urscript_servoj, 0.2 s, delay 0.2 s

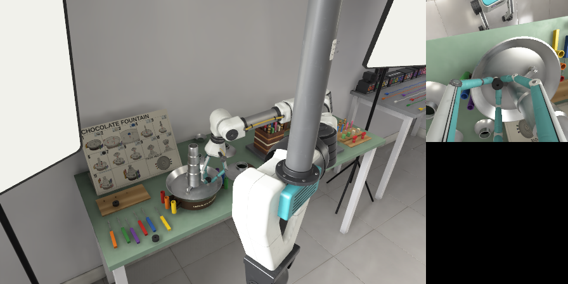R joints 79 70 -96 131 71 -71 30, 473 -263 89, 14 11 -98, 82 54 17, 21, tips 0 -16 198, 16 6 199, -12 12 198. Torso joints 389. Base. Camera -228 483 907, 57 -63 -52, -74 -67 1
servoj([1.3822, 1.2267, -1.6671, 2.2882, 1.2452, -1.2414, 0.5189])
rq_move(224)
set_thumb([0.000, -0.016, 0.198])
set_index([0.016, 0.006, 0.199])
set_middle([-0.012, 0.012, 0.198])
set_torso([0.389])
set_base([0.000, 0.000, 0.0000])

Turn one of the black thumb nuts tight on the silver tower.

servoj([1.3978, 1.2256, -1.6917, 2.2991, 1.2235, -1.2399, 0.7296])
rq_move(246)
set_thumb([0.000, 0.001, 0.192])
set_index([-0.014, 0.003, 0.188])
set_middle([0.003, -0.013, 0.188])
set_base([0.000, 0.000, 0.0002])
